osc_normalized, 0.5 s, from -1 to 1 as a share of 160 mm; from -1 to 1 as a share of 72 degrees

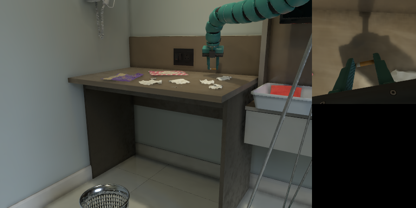R 598 -677 750, 11 -32 -94, -96 -29 -1, 35. Camera -14 764 943, 55 -79 -25, -82 -57 -2

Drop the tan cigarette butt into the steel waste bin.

[0.154, 0.673, 0.028, 0.063, -0.046, 0.007, 1.00]
